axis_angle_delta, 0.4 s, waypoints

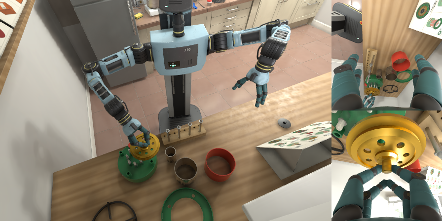R 568 -242 932, 48 47 -74, -69 72 1, 13, tips 19 -14 130, 19 15 131, -19 5 130, -19 -4 130. L 453 260 1051, 9 -18 -98, 89 45 0, 112, tips 19 66 131, 19 -66 131, -19 -66 131, -19 66 131. Base. Camera 967 -118 1650, -63 -1 -78, 10 99 -9

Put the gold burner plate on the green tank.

right position: 1.5 -6.5 -3.3; rotation: -0.02 -0.02 -1.00 10.6; gripper: 0.0; thumb: 0.0 2.1 -1.1; index: 0.0 -3.3 -2.0; middle: 0.0 -3.0 -2.2; ring: 0.0 3.0 -2.2
left position: 0.0 0.0 0.0
base: 0.0 0.0 0.0
